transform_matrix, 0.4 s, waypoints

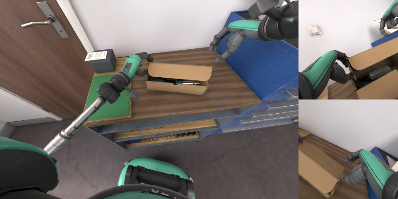R 574 -145 955, 15 24 -96, 96 21 20, 41, tips 15 19 124, 24 74 126, 6 75 125, -10 40 66, -22 39 59. L 560 111 884, 71 -44 -55, -59 6 -80, 27, tips 13 -27 124, 24 -72 125, 6 -66 126, -10 -41 65, -21 -40 59. Base. Head 12 42. Camera 185 17 1178, 54 15 -83, 20 -98 -5
right matrix: -0.254 0.956 0.148 0.574 0.946 0.213 0.243 -0.145 0.201 0.202 -0.959 0.955; gripper: 0.041; thumb: 0.015 0.019 0.124; index: 0.024 0.074 0.126; middle: 0.006 0.075 0.125; ring: -0.010 0.040 0.066; little: -0.022 0.039 0.059
left matrix: -0.385 -0.592 0.708 0.560 -0.897 0.061 -0.437 0.111 0.215 -0.804 -0.555 0.884; gripper: 0.027; thumb: 0.013 -0.027 0.124; index: 0.024 -0.072 0.125; middle: 0.006 -0.066 0.126; ring: -0.010 -0.041 0.065; little: -0.021 -0.040 0.059
base: 0.000 0.000 0.000
head: 0.209 0.733

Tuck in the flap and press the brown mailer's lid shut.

right matrix: -0.150 0.973 0.175 0.537 0.984 0.130 0.125 -0.061 0.099 0.191 -0.977 0.945; gripper: 0.040; ring: -0.010 0.041 0.065; little: -0.021 0.039 0.058
left matrix: -0.386 -0.595 0.705 0.560 -0.897 0.062 -0.438 0.110 0.217 -0.801 -0.558 0.883; gripper: 0.026; thumb: 0.015 -0.027 0.125; middle: 0.006 -0.063 0.125; ring: -0.010 -0.041 0.064; little: -0.021 -0.040 0.058
